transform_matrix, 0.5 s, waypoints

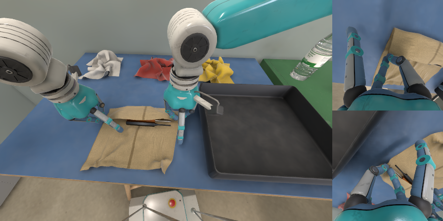R 357 -80 42, -1 1 -100, 17 99 0, 0, tips 0 -6 125, 75 0 122, 0 7 125, -85 0 118. L 385 148 41, 14 -11 -98, 79 -58 18, 0, tips 0 6 125, 81 0 120, 0 -4 127, -75 0 122. Base. Head -9 52. Camera 151 -11 343, 61 -9 -79, -15 -99 0
right matrix: -0.985 0.170 -0.007 0.357 0.170 0.985 0.005 -0.080 0.008 0.004 -1.000 0.042; gripper: 0.000; thumb: 0.000 -0.006 0.125; index: 0.075 0.000 0.122; middle: 0.000 0.007 0.125; ring: -0.085 0.000 0.118
left matrix: 0.595 0.792 0.138 0.385 0.804 -0.585 -0.109 0.148 -0.006 0.176 -0.984 0.041; gripper: 0.000; thumb: 0.000 0.006 0.125; index: 0.081 0.000 0.120; middle: 0.000 -0.004 0.127; ring: -0.075 0.000 0.122
base: 0.000 0.000 0.000
head: -0.150 0.902

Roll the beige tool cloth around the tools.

right matrix: -0.985 0.170 -0.009 0.351 0.170 0.985 0.005 -0.080 0.010 0.003 -1.000 0.042; thumb: 0.000 0.011 0.114; middle: 0.000 -0.017 0.109; ring: -0.086 0.000 0.117
left matrix: 0.594 0.795 0.123 0.381 0.804 -0.587 -0.095 0.150 -0.003 0.155 -0.988 0.042; thumb: 0.000 -0.013 0.113; index: 0.085 0.000 0.118; middle: 0.000 0.025 0.110
